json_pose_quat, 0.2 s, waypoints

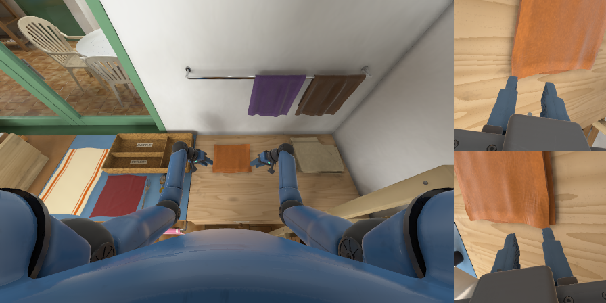R 531 -167 891, 8 56 -82, 3 -83 -56, 31. L 537 114 896, 8 -53 -84, -4 -84 53, 32. Base. Head 0 58. Camera 100 0 1729, 53 0 -85, 0 -100 0
{"right": {"position": [0.531, -0.167, 0.891], "rotation": [0.293, -0.955, -0.002, -0.044], "gripper": 0.031}, "left": {"position": [0.537, 0.114, 0.896], "rotation": [0.278, 0.959, -0.009, 0.043], "gripper": 0.032}, "base": [0.000, 0.000, 0.000], "head": [-0.001, 1.012]}

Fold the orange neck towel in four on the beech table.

{"right": {"position": [0.534, -0.170, 0.891], "rotation": [0.276, -0.959, -0.002, -0.071], "gripper": 0.035}, "left": {"position": [0.546, 0.102, 0.900], "rotation": [0.244, 0.967, -0.010, 0.075], "gripper": 0.035}}
